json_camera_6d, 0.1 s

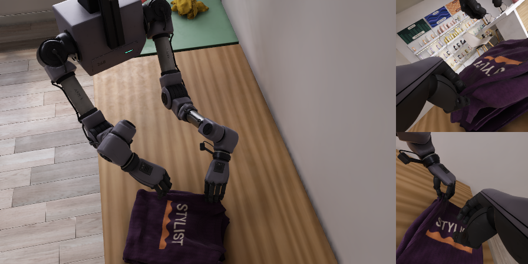R -132 182 1393, 12 68 72, 97 9 -25, 24, tips 15 27 124, 22 66 125, 5 66 125, -12 66 122, -32 67 109. L 40 233 1489, -11 92 37, 23 -34 91, 5, tips 14 -33 125, 21 -53 126, 5 -52 126, -11 -49 123, -28 -49 109. Base. Camera 1370, 0 -66 -75
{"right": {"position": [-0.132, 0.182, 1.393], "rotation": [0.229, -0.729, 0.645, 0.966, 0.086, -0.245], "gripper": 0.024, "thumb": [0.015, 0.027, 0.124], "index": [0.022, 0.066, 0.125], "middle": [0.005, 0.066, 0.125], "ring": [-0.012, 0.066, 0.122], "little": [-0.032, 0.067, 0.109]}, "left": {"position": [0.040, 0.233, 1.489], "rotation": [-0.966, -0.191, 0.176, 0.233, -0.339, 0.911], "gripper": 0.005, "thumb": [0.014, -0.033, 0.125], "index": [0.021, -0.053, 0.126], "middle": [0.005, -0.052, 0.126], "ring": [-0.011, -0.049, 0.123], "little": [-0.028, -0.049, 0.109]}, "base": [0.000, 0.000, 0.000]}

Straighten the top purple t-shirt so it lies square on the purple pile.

{"right": {"position": [-0.132, 0.182, 1.393], "rotation": [0.229, -0.729, 0.645, 0.966, 0.086, -0.245], "gripper": 0.024, "thumb": [0.015, 0.027, 0.124], "index": [0.022, 0.067, 0.125], "middle": [0.005, 0.067, 0.125], "ring": [-0.012, 0.066, 0.122], "little": [-0.032, 0.067, 0.109]}, "left": {"position": [0.038, 0.233, 1.477], "rotation": [-0.966, -0.194, 0.172, 0.220, -0.265, 0.939], "gripper": 0.000, "thumb": [0.017, -0.058, 0.115], "index": [0.020, -0.038, 0.120], "middle": [0.005, -0.043, 0.122], "ring": [-0.010, -0.046, 0.122], "little": [-0.028, -0.048, 0.109]}, "base": [0.000, 0.000, 0.000]}
